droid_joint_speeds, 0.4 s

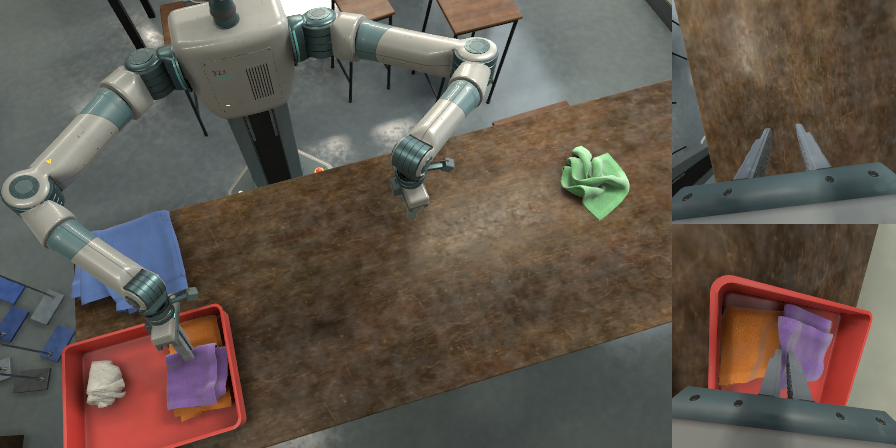R joints 98 46 -109 89 -104 59 -41, 770 -328 77, 43 0 -90, 90 0 43, 10. L joints 103 52 -92 105 -84 100 -37, 584 332 191, 0 9 -100, 100 0 0, 44. Torso joints 735. Base. Camera 1032 47 1238, -40 8 -91, 27 96 -4

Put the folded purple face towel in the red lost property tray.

[0.02, 0.02, -0.07, 0.05, 0.07, 0.00, 0.01, 0.95, 0.00, 0.00, 0.00, 0.00, 0.00, 0.00, 0.00, 0.65, 0.001, 0.000, 0.000, 0.000]
